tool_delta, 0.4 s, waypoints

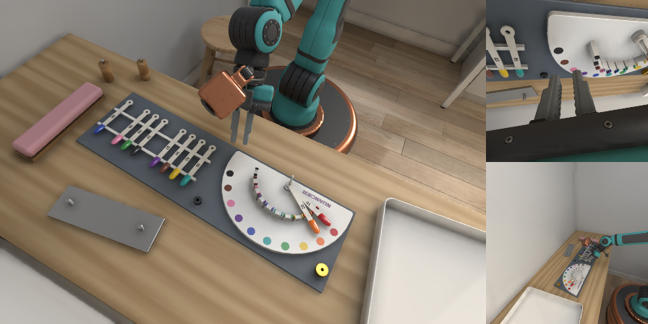R 34 548 421, -8 82 -56, 99 -2 -17, 16. Camera 653, 6 84 54, 100 -7 0

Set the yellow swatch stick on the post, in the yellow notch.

R537414500523500530500
